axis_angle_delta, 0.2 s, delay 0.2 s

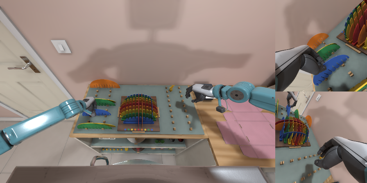R 449 -298 215, 11 9 -99, 77 63 14, 20, tips 15 30 124, 21 64 125, 4 64 125. L 436 271 113, 0 0 -100, -100 1 0, 0, tips 15 -40 124, 20 -53 125, 4 -53 125. Base. Head 0 52. Camera 100 0 726, 62 0 -79, 0 -100 0

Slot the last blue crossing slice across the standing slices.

right position: 0.0 0.0 0.0; gripper: 2.0; thumb: 0.0 0.0 0.0; index: 0.0 0.0 0.0; middle: 0.0 0.0 0.0
left position: 0.0 -0.1 1.8; rotation: -0.21 0.96 -0.17 0.2; gripper: 0.0; thumb: 0.1 -0.9 -0.3; index: 0.0 0.4 -0.1; middle: 0.0 0.4 -0.2
head: -0.1 -0.1
